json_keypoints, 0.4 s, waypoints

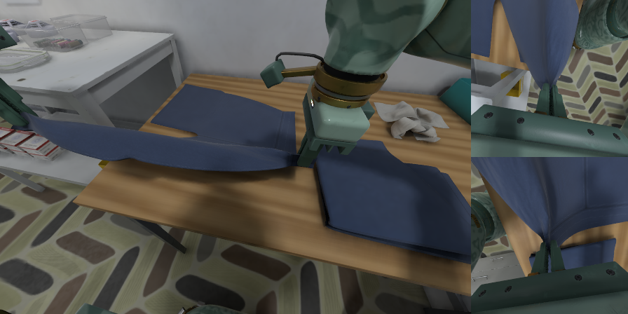R 476 -69 893, 0 0 -100, 100 2 0, 7. L 394 367 978, 0 0 -100, -100 0 0, 4. Base. Head 12 50. Camera 269 16 1114, 63 13 -77, 21 -98 0
{"right": {"points": [476.0, -69.4, 1013.3, 463.0, -69.6, 893.3, 489.8, -69.1, 893.4]}, "left": {"points": [393.9, 367.7, 1097.8, 382.3, 367.1, 977.8, 406.1, 367.2, 977.8]}, "base": [0.0, 0.0, 0.000], "head": [0.209, 0.871]}

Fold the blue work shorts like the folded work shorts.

{"right": {"points": [464.5, -70.0, 1029.0, 451.0, -70.5, 908.9, 478.6, -70.0, 909.0]}, "left": {"points": [398.0, 367.9, 1127.3, 388.5, 367.7, 1007.2, 408.5, 367.8, 1007.3]}, "base": [-0.2, 0.0, 0.000], "head": [0.206, 0.871]}
